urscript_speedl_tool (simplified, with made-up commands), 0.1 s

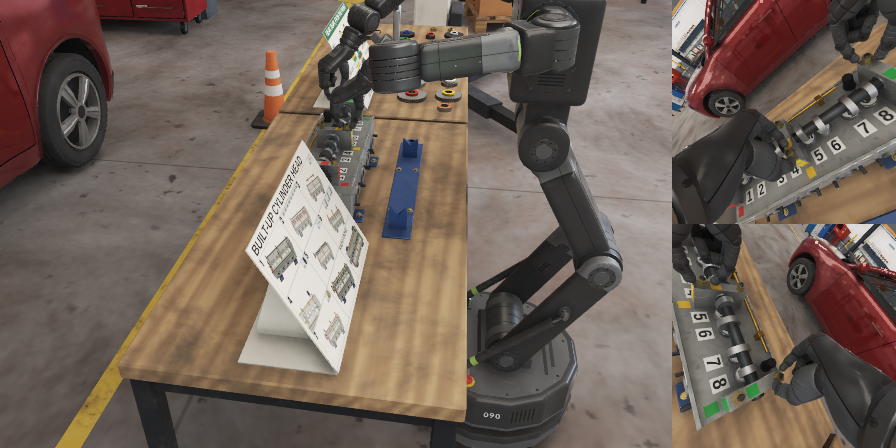R -13 671 1705, 0 100 0, -88 0 -48, 8, tips 15 30 125, 15 64 126, 7 43 74, -10 40 66, -21 39 60. L 18 670 1501, 0 100 1, 98 0 -19, 9, tips 15 -30 125, 15 -64 126, 6 -43 74, -10 -41 66, -22 -39 60. Base. Camera 860, -1 55 84, 100 1 0

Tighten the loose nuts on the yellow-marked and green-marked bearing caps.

right: speedl(in_tool([0.001, 0.005, -0.001, -0.01, -0.01, -1.01]), a=5)
right: rq_move(233)
right: set_thumb([0.000, 0.000, 0.000])
right: set_index([0.000, 0.000, 0.000])
right: set_middle([0.000, 0.000, 0.000])
right: set_ring([0.000, 0.000, 0.000])
right: set_little([0.000, 0.000, 0.000])
left: speedl(in_tool([0.004, -0.004, -0.004, -0.03, 0.03, -0.97]), a=5)
left: rq_move(231)
left: set_thumb([0.000, 0.000, 0.000])
left: set_index([0.000, 0.000, 0.000])
left: set_middle([0.000, 0.000, 0.000])
left: set_ring([0.000, 0.000, 0.000])
left: set_little([0.000, 0.000, 0.000])
set_base([0.000, 0.000, 0.00])
